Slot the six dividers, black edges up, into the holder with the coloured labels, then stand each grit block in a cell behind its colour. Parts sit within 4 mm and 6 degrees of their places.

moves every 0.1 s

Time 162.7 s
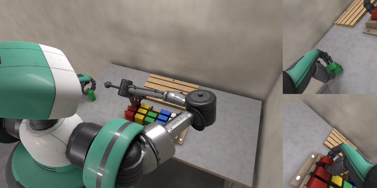C547 R476701421498600494539506592020t514528624i524564625m506564625r490543556l478542551e536631352 L410703449501600499434500425033t515477625i524429625m506429625r490459566l479461559e321624397

Rt501509498i499495499m500495498 Lt500496499i500501500m500502500
Rt500503499i500498499m500498499 Lt500494499i500504500m500504500
R501499500t500499500i500501500m500501500 L500501500t500495500
R501497501t500499500i500501500m500501500 Lt500497500i500504500m500504500
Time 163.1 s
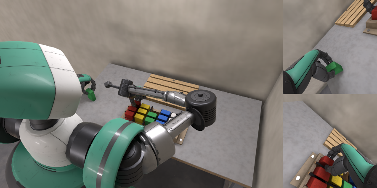C547 R476701421498600494539506592023t514527624i524565626m506565626r490543556l478542551e536631352 L410703449501600499434500425024t515472624i524433625m506433625r490459566l479461559e321624397

R501494502t500498500i500502500m500502500 Lt500497500i500504500m500504500
R501488502t500498500i500503500m500503500 Lt500499500m500504500
R502481500t500495500i500506500m500506500r500499501l500499501 Lt499500500i500499500m500499500
R508468497t500490500i500511500m500511500r500499502 Lt500494499i500501500m500501500r500500499
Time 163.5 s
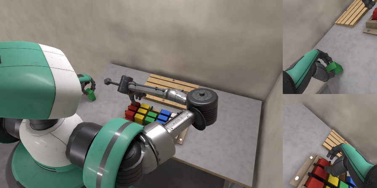C547 R476696422498600494539506592028t514524624i524568626m506568626r490543556l478542551e537629352 L410703449501600499434500425023t515473625i524435625m506435625r490459566l479461559e321624397

R518459494t501486500i500515500m500515500r500499505l501498505 L500498499t501489497i499503499m500503498r500500497l501500498
R533462488t501483500i500517500m500517500r500499504l500499504e522479470 L502492498t501487497i499506499m500506498
R546472482500500499500i500513500m500513500r500498507l501498504e527484457 L506483497t501489497i499506498r500500497l501499497
R556485478501500499500r500500504l500499505e527491447 L517469493500499500500t501489497i499507498m500507498r500500497l501500497
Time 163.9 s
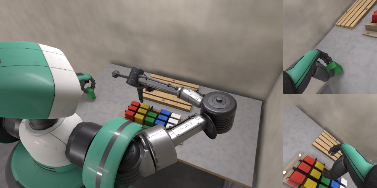C547 R491681416499600495539505592066t515506625i524588626m506587626r490540562l478539556e545622340 L412698448501600499434500425020t515470624i523435625m506435625r490459563l479461557e321623397

R560494477r500501503e523497443 L528457488500498500500
R561500477r500500502e519501440 L540454483500496501500r500500497l500500498
R561500478501500500500e513501440 L548459480500495501500r500500497l500500498
R561500478e508500441 L555471478500495500500e539480538
